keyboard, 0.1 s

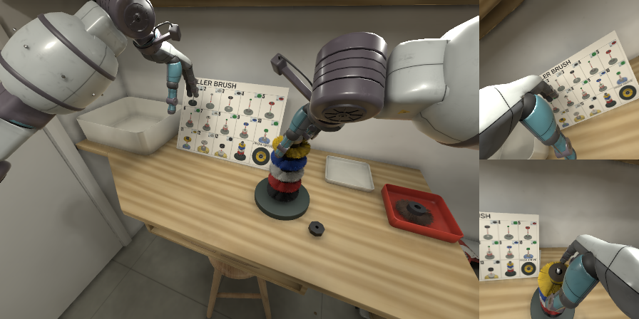R 136 263 418, -30 91 30, 70 -1 72, 58, tips 22 5 153, 22 111 155, 9 56 79. L -174 218 595, 0 100 0, -25 0 -97, 119, tips 22 14 152, 30 -130 154, 6 -130 154. Camera 1256, 0 60 80, 100 0 0

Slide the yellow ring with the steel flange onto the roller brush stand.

R> z2
